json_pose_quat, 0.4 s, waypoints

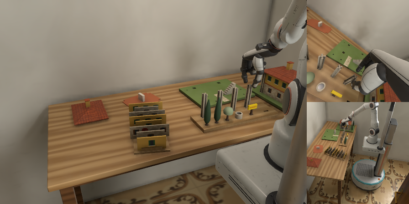R 534 -225 154, 0 0 -100, 100 -2 0, 21, tips 21 37 177, 22 96 178, 9 62 106, -14 57 94, -31 55 84. Base. Camera -329 565 621, 84 -30 -46, -35 -94 -3
{"arm": {"position": [0.534, -0.225, 0.154], "rotation": [0.001, -0.712, -0.702, -0.001], "gripper": 0.021, "thumb": [0.021, 0.037, 0.177], "index": [0.022, 0.096, 0.178], "middle": [0.009, 0.062, 0.106], "ring": [-0.014, 0.057, 0.094], "little": [-0.031, 0.055, 0.084]}, "base": [0.000, 0.000, 0.000]}

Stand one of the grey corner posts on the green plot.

{"arm": {"position": [0.534, -0.225, 0.133], "rotation": [0.002, -0.713, -0.701, 0.000], "middle": [0.009, 0.061, 0.105], "ring": [-0.014, 0.058, 0.093], "little": [-0.030, 0.055, 0.084]}}
